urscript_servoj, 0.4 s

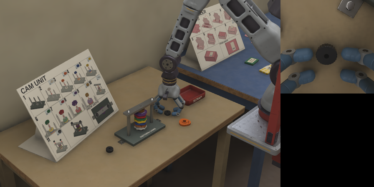R joints -24 39 122 0 18 -6, 702 187 780, 0 0 -100, 86 50 0, 38, tips 19 -27 130, 18 27 130, -18 27 130, -18 -27 130. Torso joints 394. Base. Camera -291 1374 1746, 61 -62 -49, -71 -70 1
servoj([-0.4231, 0.6887, 2.1360, 0.0068, 0.3208, -0.1103])
rq_move(178)
set_thumb([0.019, -0.027, 0.130])
set_index([0.018, 0.027, 0.130])
set_middle([-0.018, 0.027, 0.130])
set_ring([-0.018, -0.027, 0.130])
set_torso([0.394])
set_base([0.000, 0.000, 0.0000])

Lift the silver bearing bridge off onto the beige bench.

servoj([-0.4433, 0.5611, 2.1319, 0.0055, 0.4503, -0.0057])
rq_move(172)
set_thumb([0.019, -0.029, 0.130])
set_index([0.018, 0.028, 0.130])
set_middle([-0.018, 0.028, 0.130])
set_ring([-0.018, -0.029, 0.130])
